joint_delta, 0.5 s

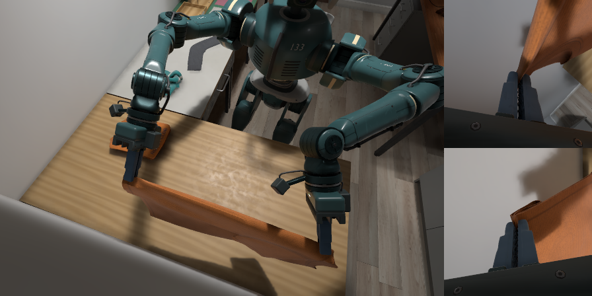R joints 111 13 -99 48 -94 53 -62, 750 -98 1197, 76 16 -62, -61 -13 -78, 3. L joints 128 33 -124 76 -110 73 -26, 663 336 1192, 64 49 -59, -62 -14 -77, 4. Torso joints 385. Base. Camera 816 183 1673, -43 -25 -87, -52 86 1

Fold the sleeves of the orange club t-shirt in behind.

R494495502485500489489497 L497496498497494499509499 B500500500
